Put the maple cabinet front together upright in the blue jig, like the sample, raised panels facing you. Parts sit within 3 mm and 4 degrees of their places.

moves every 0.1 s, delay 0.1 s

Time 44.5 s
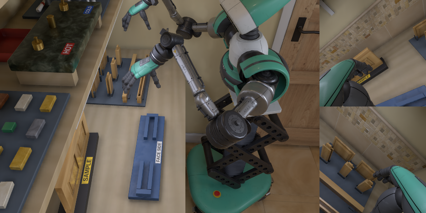C544 R473682579500600501400500495096t515488623i521606624m504606625r487607622l472604602e537699612 L484676459501600499600499505096t515512623i521394624m504394625r487393622l472396602e550665397

hold
B499501503
B497504512
B493507525
B490511538
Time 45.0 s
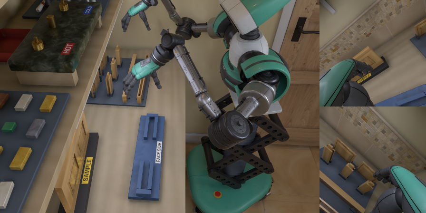C544 R472682576500600500400500493096t515488623i521606624m504606625r487607622l472604602e537699610 L486676457501600499600499507096t515512623i521394624m504394625r487393622l472396602e551665395

R502498497 B486515549
B483518559
B480520568
B479521575
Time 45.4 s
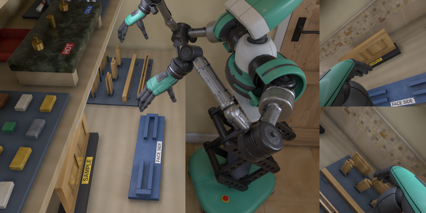C544 R471682550500600501402500478096t515488623i521606624m504606625r487607622l472604602e530699596 L501676434501600499598499521096t515512623i521394624m504394625r487393622l472396602e572665385

B477523579
B476523582
B476524584
B476523583
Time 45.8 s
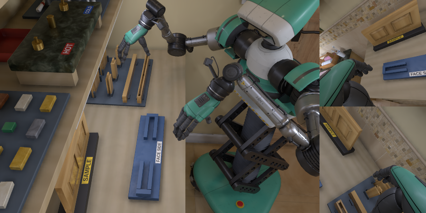C544 R476682511500600501410500457096t515488623i521606624m504606625r487607622l472604602e523699570 L531676405501600500590499543096t515512623i521394624m504394625r487393622l472396602e610665373

B477523579
B479521573
B482519566
B484517557
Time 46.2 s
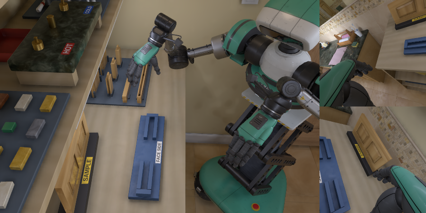C544 R489682476499600501421500439096t515488623i521606624m504606625r487607622l472604602e522699542 L566676384501600500579499561096t515512623i521394624m504394625r487393622l472396602e651665370

B487514547
B490510535
L499499501 B494506523
hold
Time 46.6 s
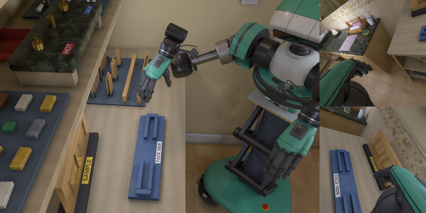C544 R500682457499600501429500429096t515488623i521606624m504606625r487607622l472604602e524699526 L587676376501600500571499571096t515512623i521394624m504394625r487393622l472396602e676665373

hold
hold
hold
hold
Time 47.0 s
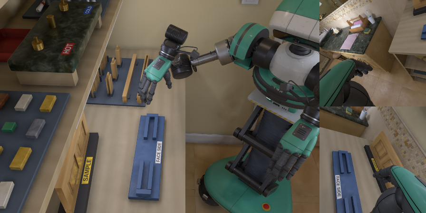C544 R499682456499600500430500429096t515488623i521606624m504606625r487607622l472604602e525699524 L588676376501600500570499571096t515512623i521394624m504394625r487393622l472396602e679665373

hold
R501497500 L501498500
R500493501e501493501 L500492501e497500500
R500485501e503484503 L500485501e495497502
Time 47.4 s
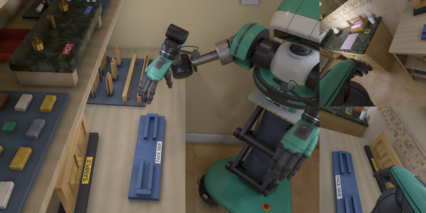C544 R500682456499600500430500429096t515488623i521606624m504606625r487607622l472604602e525699524 L588676376501600500570499571096t515512623i521394624m504394625r487393622l472396602e679665373

R501477501e504476505 L501478501e495490503
R502473501e504473503 L502474501e495485504
R501471501500500501500e503472502 L501471501e494484504
R500472500e503473501 L500473500e495483504
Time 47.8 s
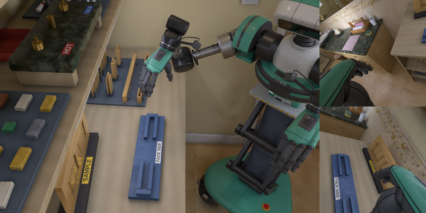C544 R500672457499600500430500429096t515488623i521606624m504606625r487607622l472604602e526691524 L589666376501600500570500571096t515512623i521394624m504394625r487393622l472396602e677662374

R499477500500500500500e503475502 L499477500e497483504
R500480499e504478503 L499480500e499484504
R500478500e504477502 L500478500e498483504
R500477500e504476502 L500478500e499482504
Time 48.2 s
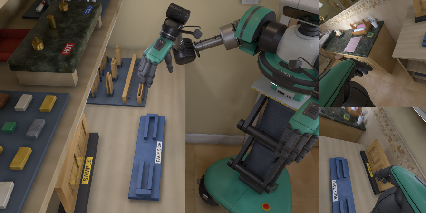C544 R500662456499600500430499429096t515488623i521606624m504606625r487607622l472604602e527680525 L588656376501600500570499571096t515512623i521394624m504394625r487393622l472396602e675655376

R500477500e503476502 L500477500e499482504
R500479500e503477502 L500479500e498483503
R500481500e503479502 L500481499e498485503
R500481499e503479502 L499481499e498485503
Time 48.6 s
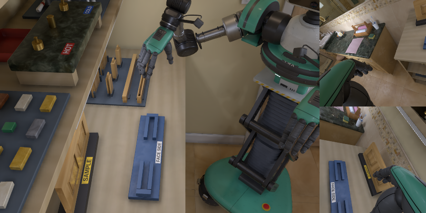C544 R500653456499600500430499429096t515488623i521606624m504606625r487607622l472604602e528670525 L589647376501600500570499571096t515512623i521394624m504394625r487393622l472396602e674647377

R500480499e503478502 L499480500e497485503
R500481500e503478502 L500481500e497486503
R499486500e504482504 L500486500e499489503
R499493500e503490503 Le498496503
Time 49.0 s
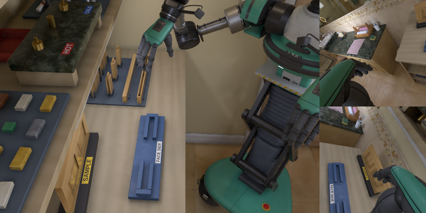C544 R500646456499600500430499429096t515488623i521606624m504606625r487607622l472604602e529661526 L588640376501600500570499571096t515512623i521394624m504394625r487393622l472396602e672641379

hold
hold
hold
hold
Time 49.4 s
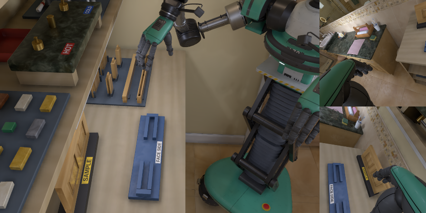C544 R500645456499600500430499429096t515488623i521606624m504606625r487607622l472604602e530659527 L588639376501600500570499571096t515512623i521394624m504394625r487393622l472396602e672640379

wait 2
Rr500498500
Ri501500500m501500500r500475500l501490505
Ri502500500m502500500r501445484l504460505
Rr502440459l507438484
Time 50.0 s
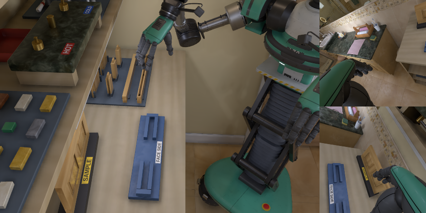C544 R500644456499600500430499429096t515488623i521606624m504606625r487600622l472603603e530659527 L588639376501600500570499571096t515512623i521394624m504394625r487393622l472396602e672640379

Ri502500500r502461446l506447457
Rr501486461l503474455
Rl500497472
Rr501500495l500500493 L500499500
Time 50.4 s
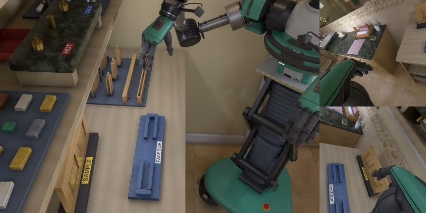C544 R500644456499600500430499429096t515488623i524605624m506606625r489540571l479538570e530659527 L588639376501600500570499571096t515512623i521394624m504394625r487393622l472396602e672640379

R500502503500501499500t500503501i500494501m500497500l501501496
R498509513500503499500t500509501i500488501m500491500e500500522
R495518525500506500500t500511501i500486501m500488500e501497545
R492526536500509500500t500512500i500488500m500488500e505493564
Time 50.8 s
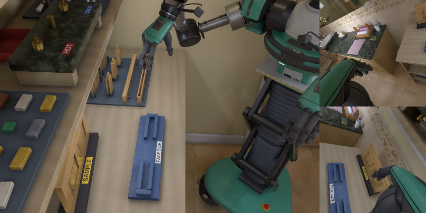C544 R499646458500600500429500430095t515491624i524599625m506603625r490540566l479539560e530659530 L588639376501600500570499571096t515512623i521394624m504394625r487393622l472396602e672640379

R491531543500511500500t500511500i500489500m500488500e512493568
R491533546499512499500t500512500i500489500m500488500
R492534545500512499500t500514500i500489500m500488500
R492534543500512500500t500512500i500490500m501488500
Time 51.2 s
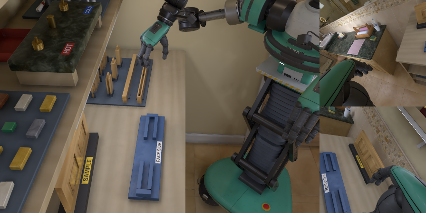C544 R496658474499600500420500441065t515506624i524584626m506587625r490540566l479539560e534657556 L588639376501600500570499571096t515512623i521394624m504394625r487393622l472396602e672640379

R492534543500511500500t500510500i500495500m501495500e529517534
R491535544501511499500t500503500i500497500m500495500e531530523
R491536545501511499500t500502500m500497500e533535515
R491536546501512499500i500497500
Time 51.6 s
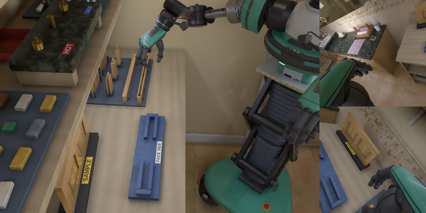C544 R493671491499600499411499454043t515518624i524575626m507577625r490540566l479539560e546663570 L588639376501600500570499571096t515512623i521394624m504394625r487393622l472396602e672640379

R492536546501512500500t500509499i499494499m500495499r500500498l500500498
R492536546501512500500t500502500i500499500m500499500r499500500l500499500
R492536545501512499500i500502500
R491536545501512499500t500497500r500500501l500500501
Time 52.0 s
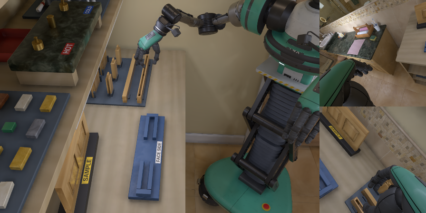C544 R489685510499600499405499469033t515523624i523570625m506572625r490540565l479539559e560676575 L588639376501600500570499571096t515512623i521394624m504394625r487393622l472396602e672640379

R491536545501512500500t500498500
R492536544500511500500
R492535544500511500500
R492534544500512500500
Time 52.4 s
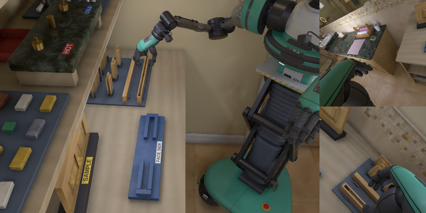C544 R485699528500600500401500485038t515520624i524574625m506574625r490540566l479539560e573682577 L588639376501600500570499571096t515512623i521394624m504394625r487393622l472396602e672640379

R492533543501512500500
R493531539501510500500e514503502
R493527533500509500500e510501502
R495521527500507500500e507501500
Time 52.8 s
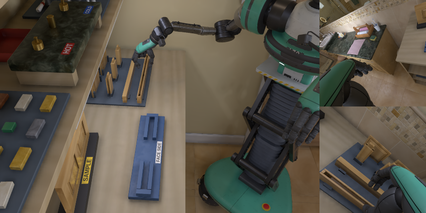C544 R482712545500600500400500500039t515520624i524574625m506574625r490540566l479539560e581685578 L588639376501600500570499571096t515512623i521394624m504394625r487393622l472396602e672640379

R496515520500505500500
R498508511500503500500
hold
hold
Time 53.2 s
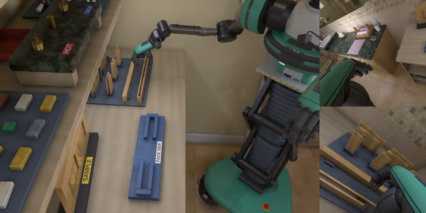C544 R480719554500600500400500507039t515520624i524574625m506574625r490540566l479539560e583686578 L588639376501600500570499571096t515512623i521394624m504394625r487393622l472396602e672640379

hold
hold
R500510501502499501500t500503500i500496500m500497500
R500521503503499502500t500505500i500495500m500495500
R501530503i500495500m500495500
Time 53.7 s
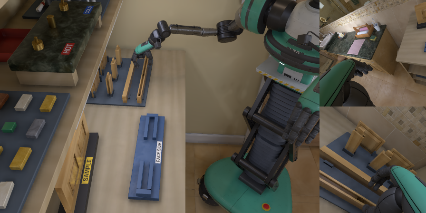C544 R480720554500600500400500508038t515521624i524573625m506573625r490540566l479539560e584686577 L588639376501600500570499571096t515512623i521394624m504394625r487393622l472396602e672640379

R500530501501500501500t500504500i500495500m500495500
R499525500t500503500i500495500m500495500
R499519500t500503500i500495500m500495500
R500512500t500503500i500494500m500495500
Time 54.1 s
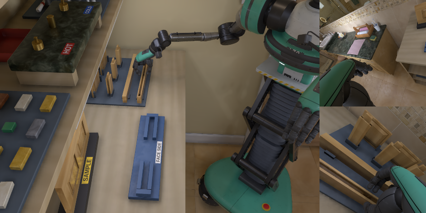C544 R480731555498600503400498507026t515526624i524567626m506567625r490540566l479539560e586688575 L588639376501600500570499571096t515512623i521394624m504394625r487393622l472396602e672640379

R500506500t500504500i500494500m500495500
R500502500t500504500i500494500m500495500
Rt500499500i500499500m500495500
Rt500504499i499497499m500498499
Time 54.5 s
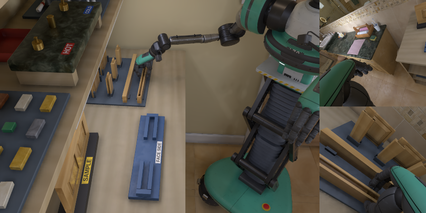C544 R480735555498600503400498507018t515528624i524561626m506562626r490540566l479539560e586689575 L588639376501600500570499571096t515512623i521394624m504394625r487393622l472396602e672640379

Rt501513496i499493497m499495497r500500498l500500498
Rt502522493i498489496m499491495r500500497l501500497
Rt502523492i498489496m499490495
Ri498488496r500500497l501501497
Rr500500497
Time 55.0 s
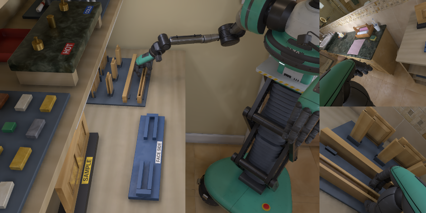C544 R480735555498600503400498507015t515530624i524560625m506560625r490540564l479539557e586689575 L588639376501600500570499571096t515512623i521394624m504394625r487393622l472396602e672640379

Rl500500498
R500492498r500500497l500500498
R501480494
R502473481r500501497l500501498
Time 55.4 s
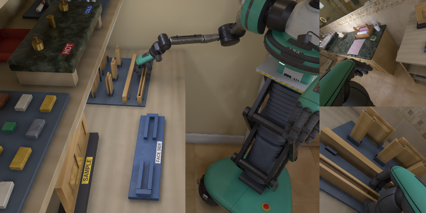C544 R480735555498600503400498507015t515530624i524560626m506560625r491540560l479540555e586689575 L588639376501600500570499571096t515512623i521394624m504394625r487393622l472396602e672640379

R503477464
R504484449501499500500
R504488443r499501499l500501498e484506487
R505490442e482506485
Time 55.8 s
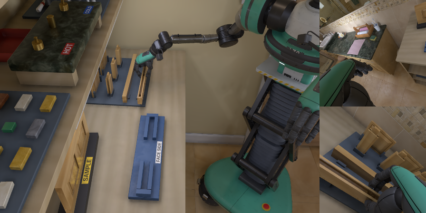C544 R481727545498600502400498507015t515530624i524560626m506560625r491541558l479541553e583690572 L588638376501600500570499571096t515512623i521394624m504394625r487393622l472396602e672640379

R505492443
R505492444r500501499
R505492443
R505494443
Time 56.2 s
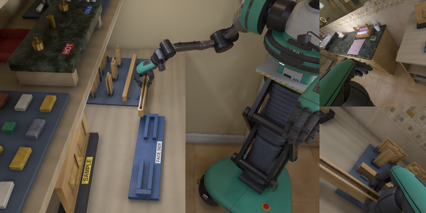C544 R483723519498600503400498507015t515530624i524560626m506560625r490542557l478541551e576693565 L588639376501600500570499571096t515512623i521394624m504394625r487393622l472396602e672640379

R505496442
R505497442
R505498442500499500500
R505500443
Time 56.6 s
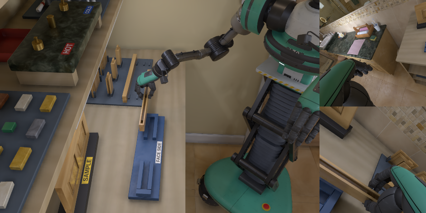C544 R485722496498600503400498507015t515530624i524560626m506560625r490542556l478541551e568695552 L588639376501600500570499571096t515512623i521394624m504394625r487393622l472396602e672640379

R506502443
R506503443
R505503443499499500500
R505504444
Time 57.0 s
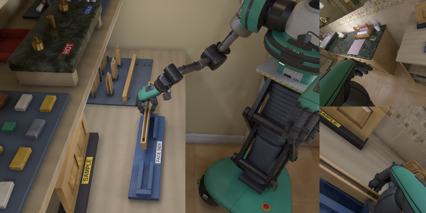C544 R487723473498600503400498506015t515530624i524560626m506560625r490542556l478541551e563696535 L588639376501600500570499571096t515512623i521394624m504394625r487393622l472396602e672640379

R505505444
R505505447
R505504452
R504503459e493487470
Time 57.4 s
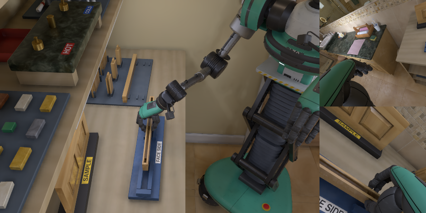C544 R489725450499600503400498505015t515530624i524560626m506560625r490542556l478541551e561694517 L588639376501600500570499571096t515512623i521394624m504394625r487393622l472396602e672640379

R503502467e490486479
R502501479500500500500e490489488
hold
R500499499
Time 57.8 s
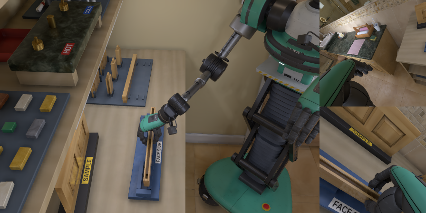C544 R490727437499600503400498505015t515530624i524560626m506560625r490542556l478541551e558689507 L588639376501600500570499571096t515512623i521394624m504394625r487393622l472396602e672640379

hold
hold
Rr500498501l501499502
hold
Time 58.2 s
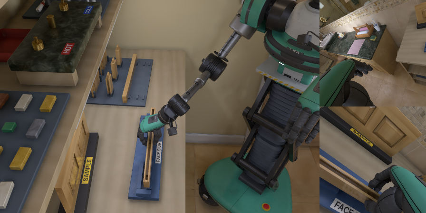C544 R491727436499600503400498505015t515530624i524560626m506560625r490542556l478541551e557689507 L588639376501600500570499571096t515512623i521394624m504394625r487393622l472396602e672640379

Rr500498501l501499502
Rr500498501l501498502
Rr500498501
Rr500498501
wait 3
R499499500
R497499500500500501500
